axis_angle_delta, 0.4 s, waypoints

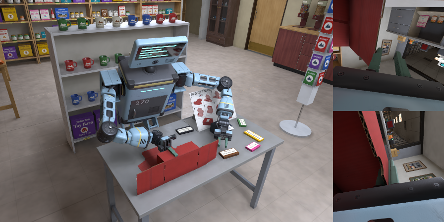R 581 -35 159, 99 12 3, -3 -1 100, 3. L 567 304 119, 79 -60 -14, 61 80 0, 30. Base. Camera 1467 -546 1014, -78 39 -49, 43 90 4

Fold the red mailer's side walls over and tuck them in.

right position: -0.1 0.3 -0.1; rotation: 0.26 -0.18 0.95 0.5; gripper: 0.0
left position: -6.7 -3.6 0.1; rotation: -0.78 -0.18 -0.60 0.2; gripper: 3.2
base: 0.0 0.0 0.0
